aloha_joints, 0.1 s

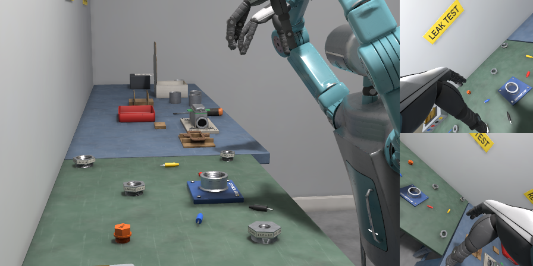R joints 167 41 -73 101 111 -115 67, 409 -180 309, 0 0 -100, 100 0 0, 96, tips 15 -12 123, 21 106 124, 4 106 125. L joints 164 37 -75 79 98 -115 45, 494 231 348, 0 0 -100, -100 0 0, 96, tips 15 12 123, 21 -106 124, 4 -106 125. Torso joints 77. Base. Camera 703 1335 397, -8 -98 -20, -100 8 0
[2.855, 0.651, -1.311, 1.381, 1.704, -2.010, 0.788, 1.00, 0.015, 0.012, 0.123, 0.021, -0.106, 0.124, 0.004, -0.106, 0.125, 2.923, 0.707, -1.267, 1.761, 1.938, -2.010, 1.174, 1.00, 0.015, -0.012, 0.123, 0.021, 0.106, 0.124, 0.004, 0.106, 0.125, 0.077, 0.000, 0.000, 0.000]

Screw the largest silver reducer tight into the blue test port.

[2.855, 0.646, -1.312, 1.378, 1.703, -2.010, 0.787, 1.00, 0.015, 0.012, 0.123, 0.021, -0.106, 0.124, 0.004, -0.106, 0.125, 2.921, 0.710, -1.267, 1.760, 1.937, -2.009, 1.171, 1.00, 0.015, -0.012, 0.123, 0.021, 0.106, 0.124, 0.004, 0.106, 0.125, 0.076, 0.031, -0.018, -0.026]
